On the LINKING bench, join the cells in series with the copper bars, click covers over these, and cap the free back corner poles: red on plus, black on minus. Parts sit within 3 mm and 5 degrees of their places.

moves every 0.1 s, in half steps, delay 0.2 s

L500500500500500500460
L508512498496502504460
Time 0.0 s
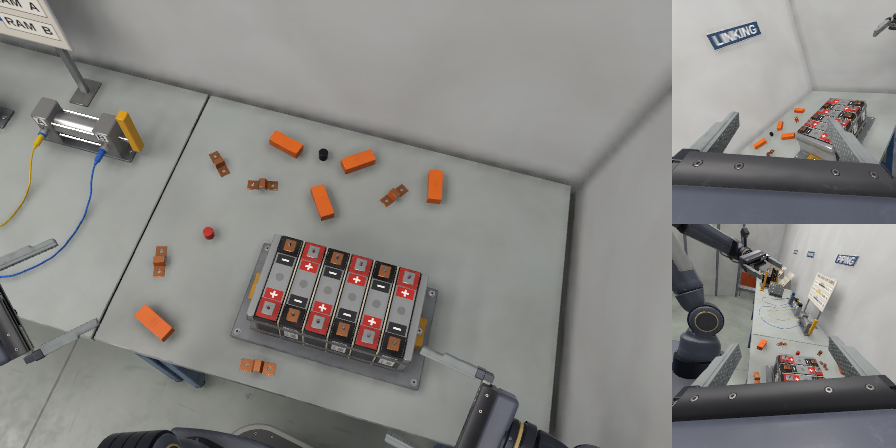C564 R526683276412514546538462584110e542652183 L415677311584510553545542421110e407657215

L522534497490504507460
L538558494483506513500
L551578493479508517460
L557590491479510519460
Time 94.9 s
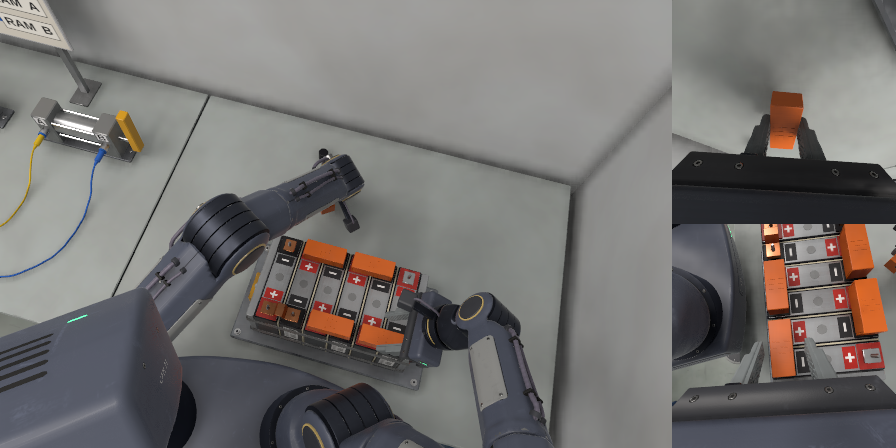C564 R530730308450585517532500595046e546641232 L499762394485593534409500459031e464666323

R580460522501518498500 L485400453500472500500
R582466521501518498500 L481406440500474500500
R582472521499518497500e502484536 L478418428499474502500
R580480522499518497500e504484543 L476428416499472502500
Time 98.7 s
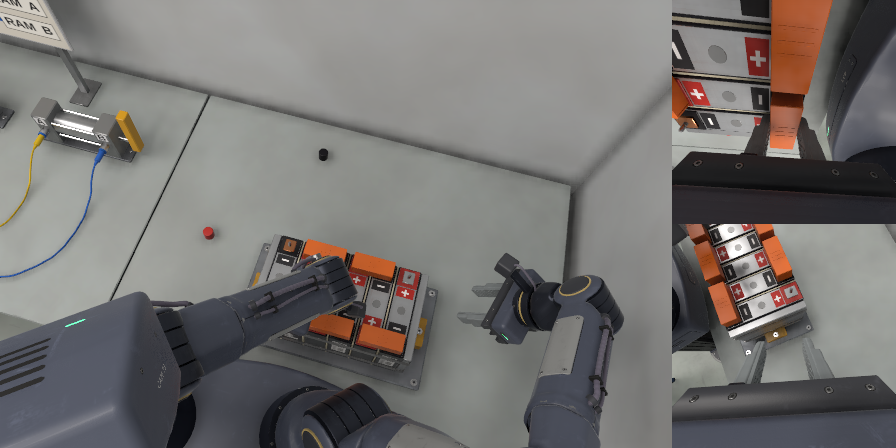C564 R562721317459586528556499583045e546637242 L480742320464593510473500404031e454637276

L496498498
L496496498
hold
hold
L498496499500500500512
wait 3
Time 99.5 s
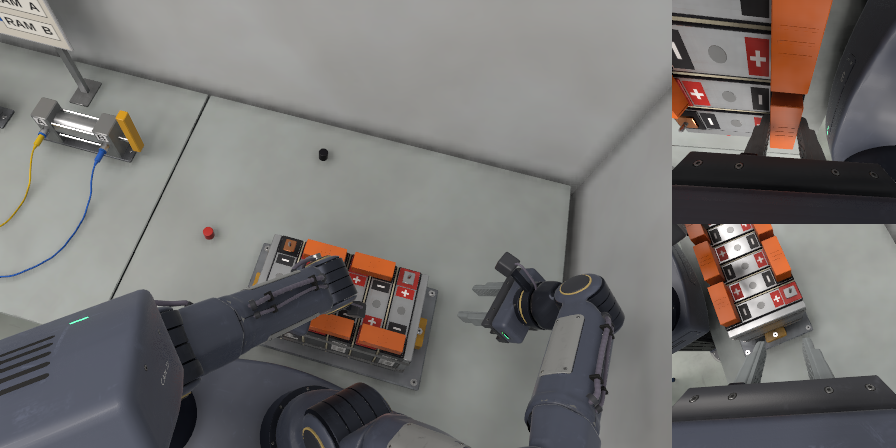C564 R562721317459587528556499583045e546637242 L480742320464593510473500404031e454637276

hold
hold
R492502510500506500497 L497488497
R481508531499516502500 L496464498
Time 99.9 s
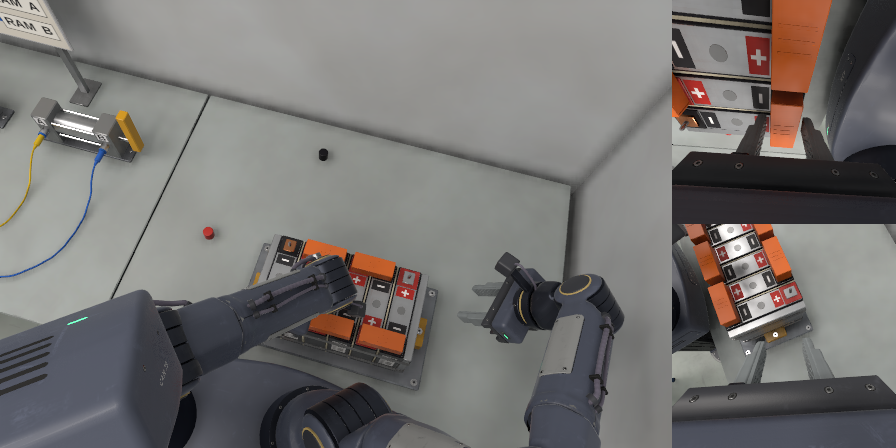C564 R562721317459587528556499583045e546637242 L480741320464593510473500404043e453637276

R469514554501526503500 L489450511499496493500
R458520576502534501500 L476450527496490483500
R451522588504540502500 L459464546493484475500
R448524593504540502500 L446482562493482469500
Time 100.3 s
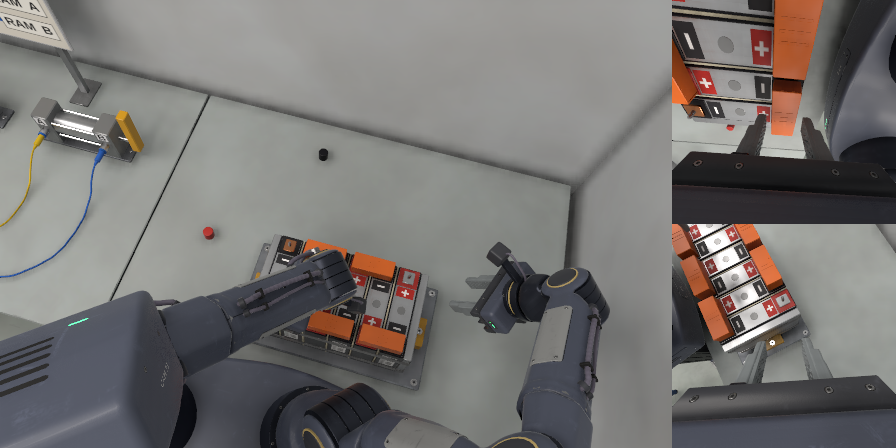C564 R558723326462586534567500574042e543633249 L479734321467594509475500403043e445633277

R450524594504540502500 L440500571494480467500
R452524590504540502500e438476602 L440510572496480468500
R452524589504534500500 L441518573499480467500
R454526585503522499500 L443522569499480467500
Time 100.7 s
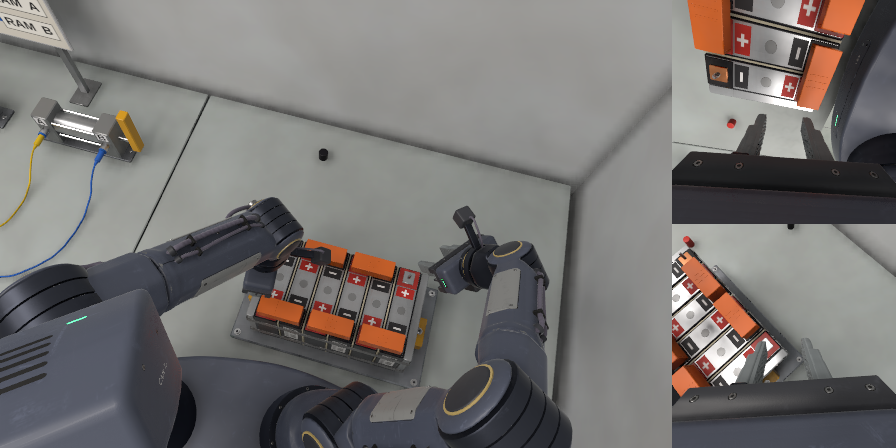C564 R547729346472585545586500552042e533628269 L468731335489599501489500401043e430628288

R452528584502512501500 L444528568501480466500
R449528587 L443532569503480467500
R447526586 L446536568503480467500
R448526584 L446542567503480467500
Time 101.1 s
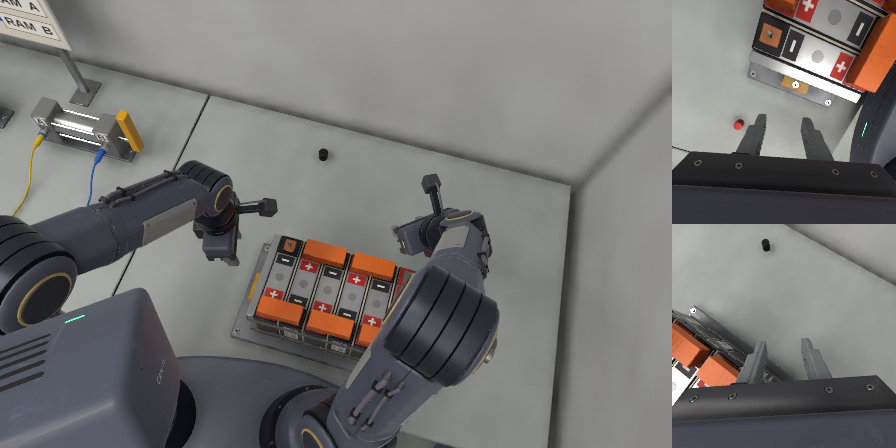C564 R538735365479585549592500539042e522629291 L455737351514599500504500400043e418628299

R448528584 L449550565505480467500
R447530586 L452558563508480466500
R449530587 L458566554506484474500
R449530585 L461576542504490486500
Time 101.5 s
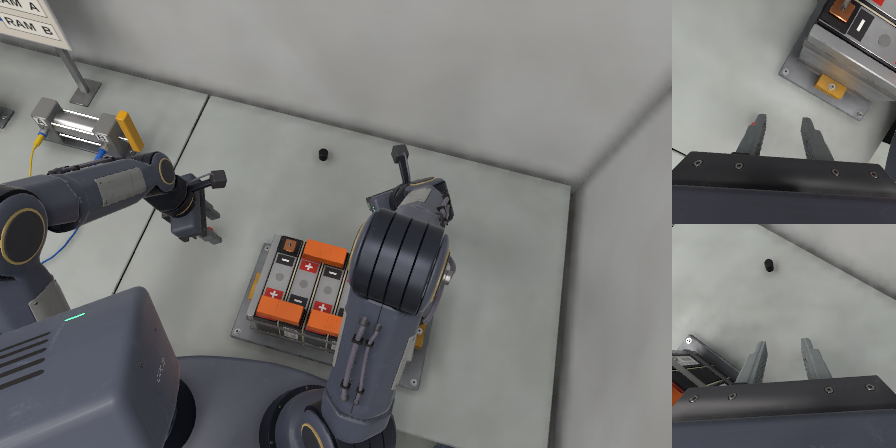C564 R527742383479585549592500539042e515636308 L445747365537593507519499402043e405634315

R450530583 L472576530
R448532583e452556564 L485564515
R450534583 L494540504
R451536581 L499516497
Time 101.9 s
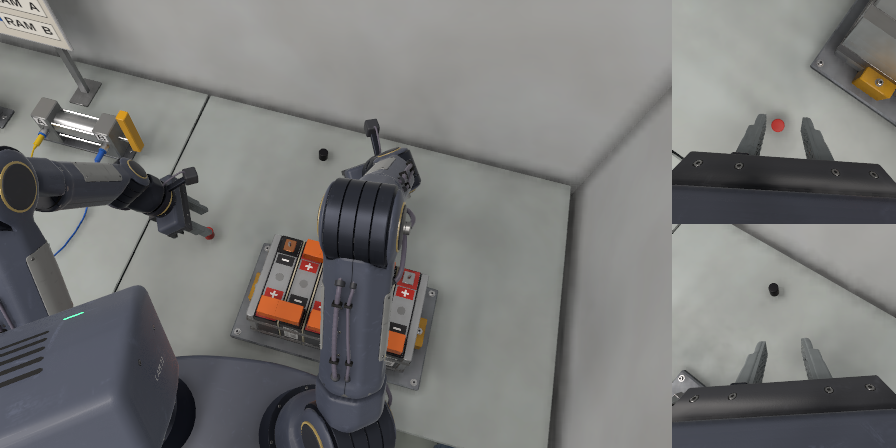C564 R516749402479585549592500538042e505646322 L437763374545589511525499403043e398644330

R454540580
R452548580
R463548563
R474544541
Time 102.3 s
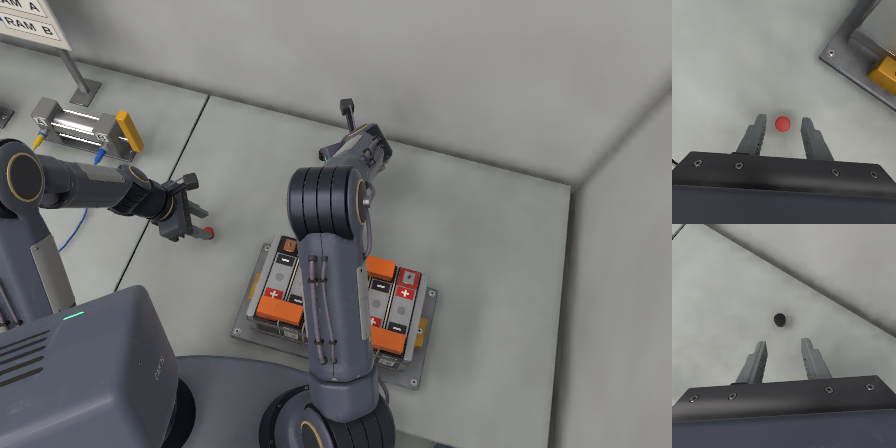C564 R505758420479585549592500539042e497661334 L437767374545589511525500403043e398646332

R486530522
hold
R500500500
hold
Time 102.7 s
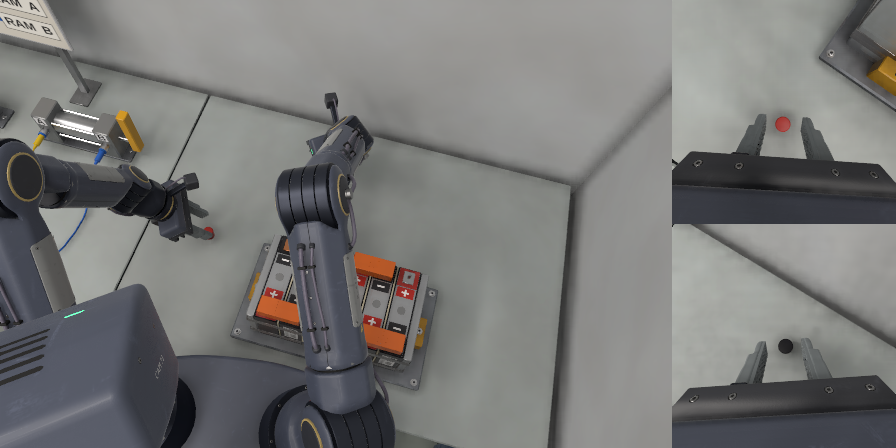C564 R501766428479584549592500539042e495669339 L437767374545589511525500403043e398646331

hold
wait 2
R503498497 L503498497
hold
hold
